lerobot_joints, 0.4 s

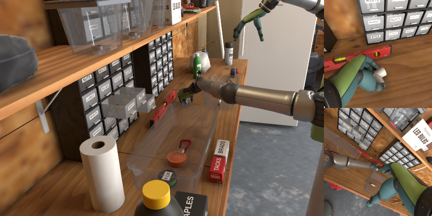R joints 143 23 -97 90 -68 79 -133, 462 0 424, 0 0 -100, 92 38 0, 96, tips 15 -12 123, 21 106 124, 4 106 125, -13 107 122, -28 104 102. L joints 87 4 -105 38 68 -37 90, 833 18 25, 27 -47 -84, -88 -47 -2, 29, tips 15 -16 125, 15 -76 126, 7 -43 74, -10 -40 65, -21 -39 59. Camera -110 1143 653, 65 -63 -42, -71 -70 -6
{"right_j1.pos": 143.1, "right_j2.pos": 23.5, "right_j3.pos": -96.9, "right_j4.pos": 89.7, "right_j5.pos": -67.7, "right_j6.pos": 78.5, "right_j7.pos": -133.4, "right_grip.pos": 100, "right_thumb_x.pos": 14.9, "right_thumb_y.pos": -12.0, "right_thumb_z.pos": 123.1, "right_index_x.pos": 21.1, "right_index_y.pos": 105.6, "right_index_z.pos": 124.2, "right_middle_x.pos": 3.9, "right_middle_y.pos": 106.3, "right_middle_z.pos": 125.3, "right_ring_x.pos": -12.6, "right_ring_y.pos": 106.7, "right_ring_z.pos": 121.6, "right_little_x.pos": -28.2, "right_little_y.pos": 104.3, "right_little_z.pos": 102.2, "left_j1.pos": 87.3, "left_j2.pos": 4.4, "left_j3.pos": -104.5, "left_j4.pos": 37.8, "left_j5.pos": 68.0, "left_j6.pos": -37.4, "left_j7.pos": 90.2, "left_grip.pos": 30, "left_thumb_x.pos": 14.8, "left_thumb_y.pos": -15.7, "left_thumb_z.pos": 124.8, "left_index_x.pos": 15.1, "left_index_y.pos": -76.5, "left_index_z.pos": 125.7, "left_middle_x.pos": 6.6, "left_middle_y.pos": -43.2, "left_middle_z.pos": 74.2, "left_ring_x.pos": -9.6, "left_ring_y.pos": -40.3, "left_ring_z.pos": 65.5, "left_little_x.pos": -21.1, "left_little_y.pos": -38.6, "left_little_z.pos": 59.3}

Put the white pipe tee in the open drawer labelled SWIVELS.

{"right_j1.pos": 143.1, "right_j2.pos": 23.4, "right_j3.pos": -96.9, "right_j4.pos": 89.7, "right_j5.pos": -67.7, "right_j6.pos": 78.5, "right_j7.pos": -133.5, "right_grip.pos": 100, "right_thumb_x.pos": 14.9, "right_thumb_y.pos": -12.0, "right_thumb_z.pos": 123.1, "right_index_x.pos": 21.1, "right_index_y.pos": 105.6, "right_index_z.pos": 124.3, "right_middle_x.pos": 3.9, "right_middle_y.pos": 106.3, "right_middle_z.pos": 125.3, "right_ring_x.pos": -12.6, "right_ring_y.pos": 106.7, "right_ring_z.pos": 121.6, "right_little_x.pos": -28.2, "right_little_y.pos": 104.3, "right_little_z.pos": 102.2, "left_j1.pos": 87.0, "left_j2.pos": 4.4, "left_j3.pos": -104.5, "left_j4.pos": 37.8, "left_j5.pos": 68.1, "left_j6.pos": -37.2, "left_j7.pos": 90.2, "left_grip.pos": 10, "left_thumb_x.pos": 17.0, "left_thumb_y.pos": -39.4, "left_thumb_z.pos": 119.3, "left_index_x.pos": 17.9, "left_index_y.pos": -53.2, "left_index_z.pos": 119.9, "left_middle_x.pos": 6.6, "left_middle_y.pos": -43.2, "left_middle_z.pos": 71.2, "left_ring_x.pos": -9.7, "left_ring_y.pos": -40.3, "left_ring_z.pos": 62.5, "left_little_x.pos": -20.6, "left_little_y.pos": -39.1, "left_little_z.pos": 56.8}
